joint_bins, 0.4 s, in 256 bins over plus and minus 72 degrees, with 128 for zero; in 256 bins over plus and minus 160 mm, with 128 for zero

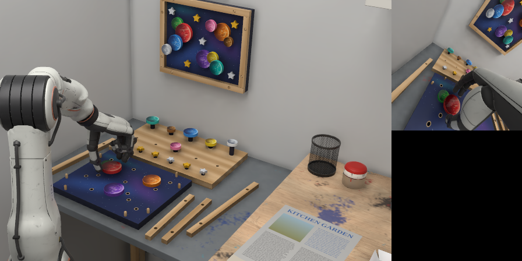R joints -36 5 113 -56 50 61, 566 258 66, 3 -1 -100, 98 -19 3, 65, tips 21 23 177, 34 110 178, 9 110 178, -14 57 93, -30 56 82. Torso joints 340. Base. Camera -470 -688 886, 75 47 -46, 55 -84 3

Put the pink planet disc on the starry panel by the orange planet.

129 126 122 135 134 116 123 128 128 128 128 128 128 128 128 128 128 128 128 128 128 129 128 128 128 128
